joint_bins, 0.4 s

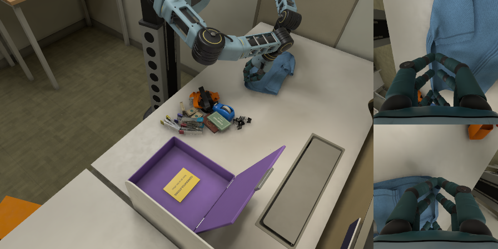R joints 72 30 -88 86 -87 95 48, 415 -117 810, -39 -1 -92, -91 -14 39, 0, tips 19 -2 131, 19 8 133, -19 6 132, -19 -8 132. L joints 75 16 -91 79 -83 88 68, 412 13 816, -36 -7 -93, 93 9 -36, 0, tips 19 5 132, 19 -7 132, -19 -9 130, -19 10 130. Torso joints 653. Base. Camera 611 -1036 1563, -31 56 -77, 88 48 0

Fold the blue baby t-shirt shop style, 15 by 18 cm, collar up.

128 128 128 128 128 128 128 0 128 128 128 128 128 128 128 128 128 128 128 128 128 134 126 145 120 120 139 23 128 141 129 128 115 130 128 119 130 128 136 130 128 128 128 128
